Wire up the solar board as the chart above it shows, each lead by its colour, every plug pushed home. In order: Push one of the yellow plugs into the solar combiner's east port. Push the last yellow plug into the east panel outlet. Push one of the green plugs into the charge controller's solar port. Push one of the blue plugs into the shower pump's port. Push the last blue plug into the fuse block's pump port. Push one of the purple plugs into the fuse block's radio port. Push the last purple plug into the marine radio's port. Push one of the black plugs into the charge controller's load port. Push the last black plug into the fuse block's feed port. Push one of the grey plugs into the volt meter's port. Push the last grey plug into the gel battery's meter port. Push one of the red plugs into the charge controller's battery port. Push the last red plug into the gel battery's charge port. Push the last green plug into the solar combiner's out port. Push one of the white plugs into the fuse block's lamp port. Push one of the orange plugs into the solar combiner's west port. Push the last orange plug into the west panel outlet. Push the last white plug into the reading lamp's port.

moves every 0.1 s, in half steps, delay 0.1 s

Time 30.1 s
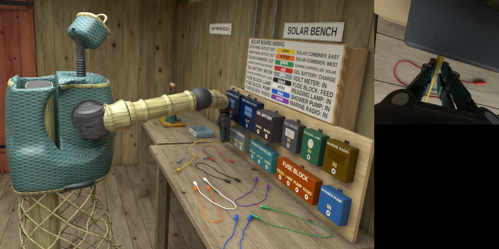C515 R567659776510599503530499405020e519575664

hold
hold
hold
R483494494
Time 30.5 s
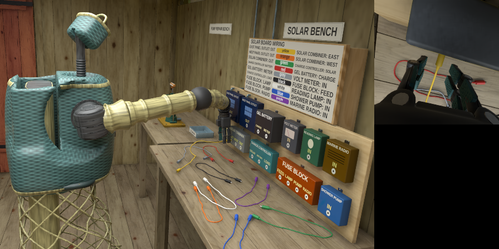C515 R567659776510599503530499405053e519575664

R453486482e507458471
R433480471500508500500
R429480463500522500500
R426484457500538502500
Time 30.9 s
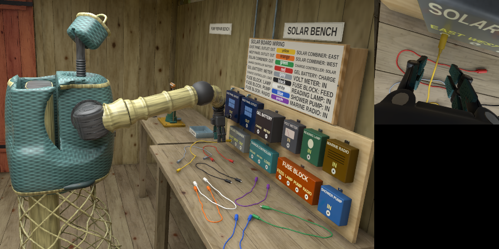C515 R554655771511599502522500403053e521565656

R425486446500556502500
R424486435500566502500
R423488429500570502500
R429494422500572502500
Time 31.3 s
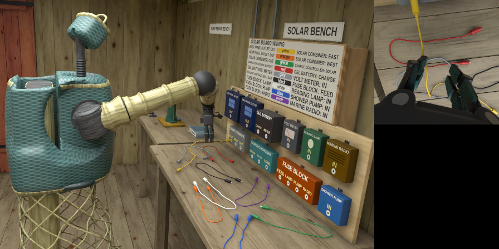C515 R537652757511599498476500403053e521551646

R436498418500572502500e490440456
R442500413500572502500e488440456
R444504412499572504500
R449506409499572504500
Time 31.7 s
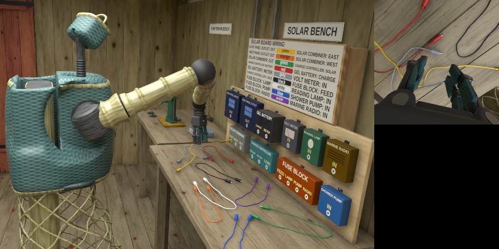C515 R525652741509599493434501425053e519541639

R451508407500572502500
R453510408500572502500
R452512405500572502500e483454452
R453514408498570501500
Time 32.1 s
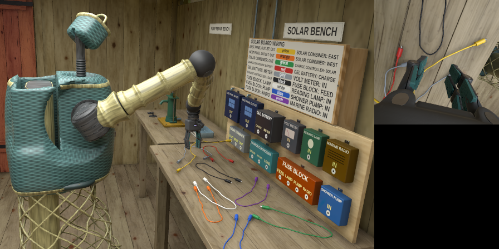C515 R515654720503600491404500470053e517530627

R455518410498570501500
R456526415500570502500
R460534420500566500500
R470538439500554500500
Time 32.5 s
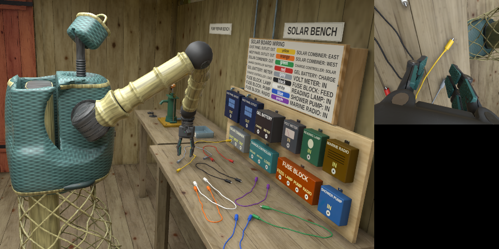C515 R504660698498600491404500529053e512520617

R481542462500540502500
R490532483498524501500
R497514495
R500502500500502500500
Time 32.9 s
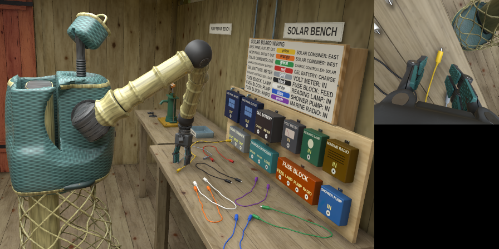C515 R501667693495599491412500547053e512520617

hold
hold
hold
hold
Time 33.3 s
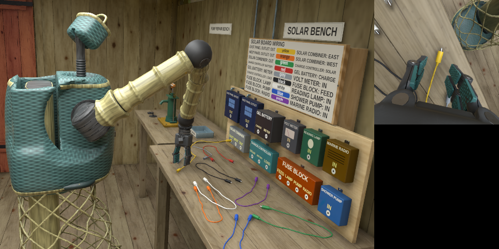C515 R501667693495599491412500548053e512520618

R500500502
hold
hold
hold
